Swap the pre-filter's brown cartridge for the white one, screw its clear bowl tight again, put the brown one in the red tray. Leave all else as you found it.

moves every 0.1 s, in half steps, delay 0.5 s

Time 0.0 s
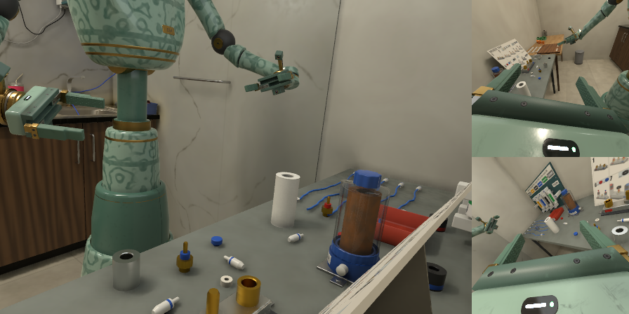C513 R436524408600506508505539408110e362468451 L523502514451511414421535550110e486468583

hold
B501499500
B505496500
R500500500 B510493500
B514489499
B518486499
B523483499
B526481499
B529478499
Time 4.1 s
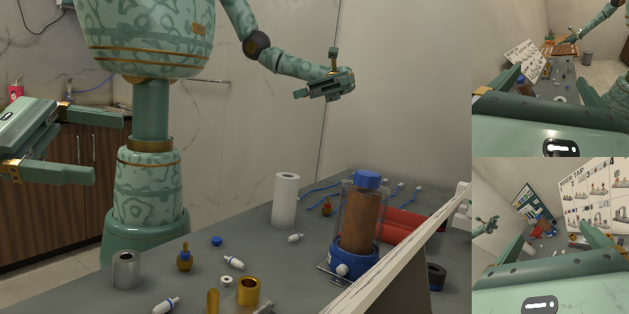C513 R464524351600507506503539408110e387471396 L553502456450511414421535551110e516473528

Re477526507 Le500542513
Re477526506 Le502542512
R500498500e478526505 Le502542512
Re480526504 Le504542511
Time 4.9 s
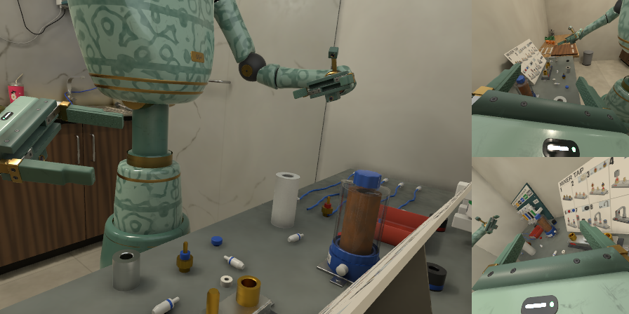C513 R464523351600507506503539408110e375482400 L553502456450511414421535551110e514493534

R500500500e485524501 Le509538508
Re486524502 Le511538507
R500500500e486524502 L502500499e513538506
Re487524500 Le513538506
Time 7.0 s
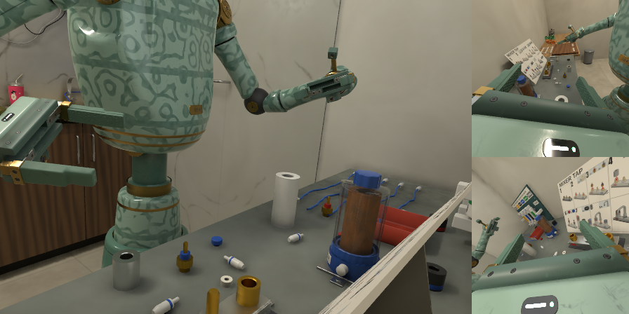C513 R466523351600502502500551414110e367501404 L553503456451516414429550550095e521519537

R547492514584512474500 L501520483484524413500e479508456
R547492516587510476500 L501520483486528412500e479508454
R550492517587508476462 L501520483486530414500e476508453
R550494517587504476500 L501518483489532415500e474506452
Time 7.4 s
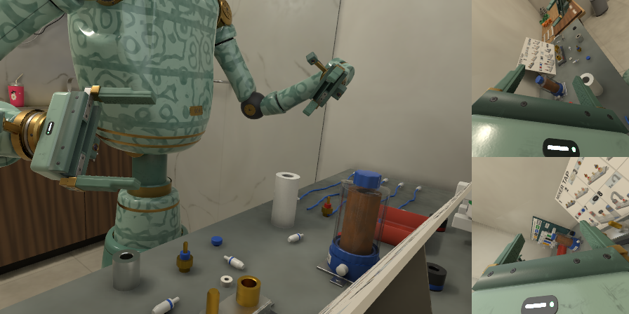C513 R477520354598490482502591458110e371508411 L552508452459533415481588543095e517523528

R550494517587502476500 L501518485490534417500e471504451
R553494520587500478500 L501518485492538416500e469502451
R554496522588500480500 L501518483493538416500e475504468
R556496524589498481500 L501518483496540417500e475504475
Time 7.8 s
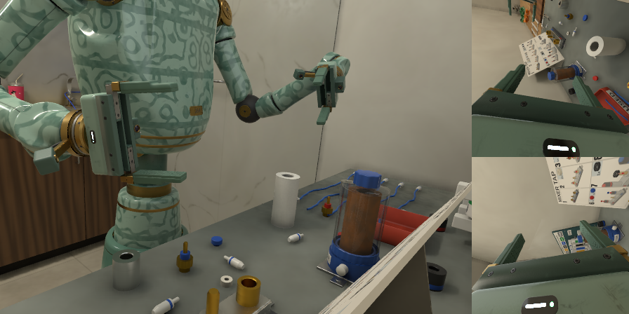C513 R487518357594488467518596519110e376513413 L553512449469547417545584530095e512524518

R557496526587496482500 L499518485498542418500e478504484
R559498527588494486500 L501518485498546418500e480504490
R564500527589494490500 L501518483500546418500
R568502533590492498500 L501518483503546421500
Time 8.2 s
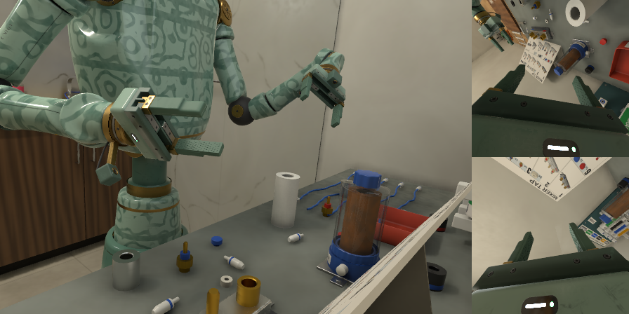C513 R497517360592494461532568566072e381517413 L553515446479555419586549511095e508525511

R573504535590490504500 L501516483506548422500
R578508540585490516500 L501516485509550424500e484504501
R584512544583488529500 L501518485510552423500e486506509
R587516547576494545500 L501518485513552424500e494506519
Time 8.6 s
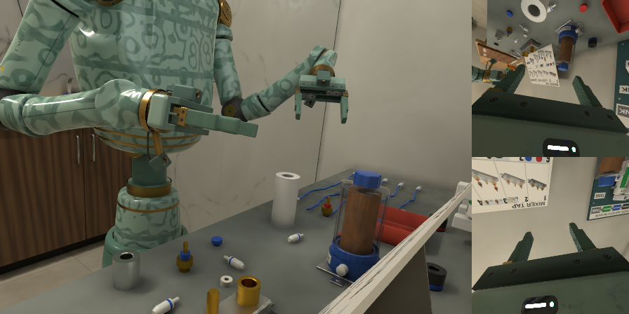C513 R509517365593507464535510593072e391523412 L553519442491563423598491481095e503526507

R586520545567502558500 L501518485514552426500e503508528
R583520542559514565500 L501516485516552427500e509506533
R578518540552528567500 L501516485519554429500e516504537
R572516533540540569500 L499514485521554430500e523500537
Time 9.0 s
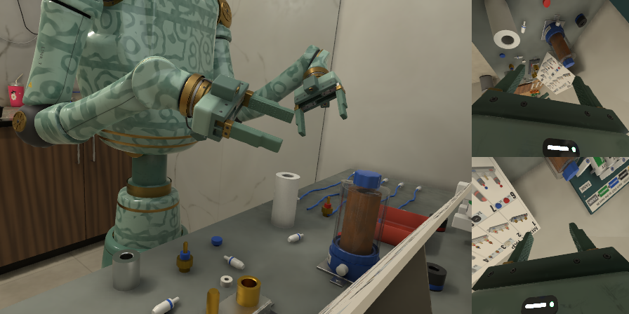C513 R527518374594532485531446578072e419531408 L554523438504569428559440446095e498527506

R567514531530548572500 L499516485525554429500e527498537
R558510529519552572500e640402536 L499516485526554431500e532494534
R550508526510556568500e618392520 L501516485529554434500e537492530
R537506517504556562500e595390509 L501516485532554437500e540488525
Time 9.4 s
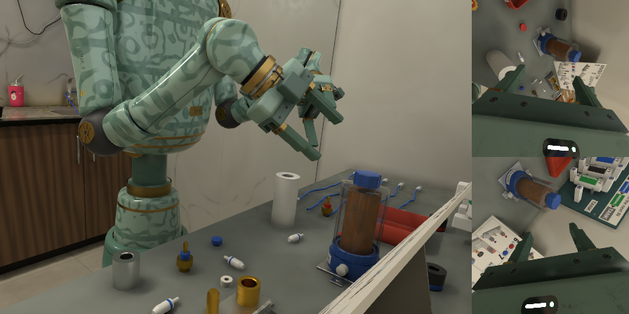C513 R544521382577564504554432550072e447528403 L554527435514572432506430428095e499528511

R525502511501552554500 L499514485531552439500e540486520
R511500507499534534500 L499508492519534462500
L499502498506512487500
R497502499500504500500 L497498499501502497500
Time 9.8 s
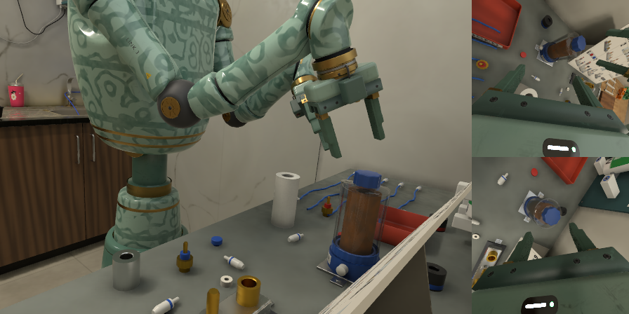C513 R560525390532595504595468506072e486506410 L554531431528573437440462430095e507527519

hold
hold
R500520500
R499540498
